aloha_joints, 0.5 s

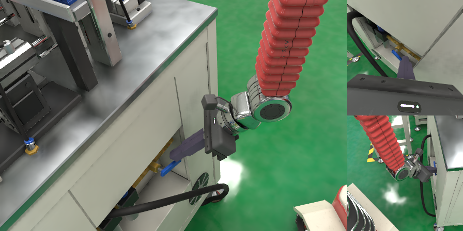R joints -55 76 98 155 42 3, 336 588 494, 16 72 -68, 98 -21 0, 0. Camera -132 597 1162, 66 -3 -75, -17 -98 -12
[-0.962, 1.329, 1.708, 2.706, 0.727, 0.058, 0.00]

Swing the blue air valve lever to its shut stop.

[-0.982, 1.423, 1.609, 2.727, 0.716, 0.058, 0.00]
